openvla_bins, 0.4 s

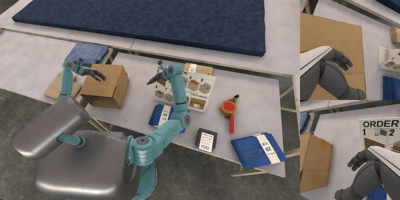R 2 -122 1002, -81 46 36, 24 -30 92, 64, tips 15 7 124, 21 86 125, 4 86 125. L -346 -149 1060, 80 60 8, -13 31 -94, 64, tips 15 -7 124, 22 -86 126, 4 -86 125. Base. Camera 1850, -11 -49 -87

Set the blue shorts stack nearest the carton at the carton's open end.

128 128 128 128 128 128 171 128 128 128 128 128 128 128 128 128 128 128 128 128 128 128 168 128 128 128 128 128 128 128 128 128 100 85 128
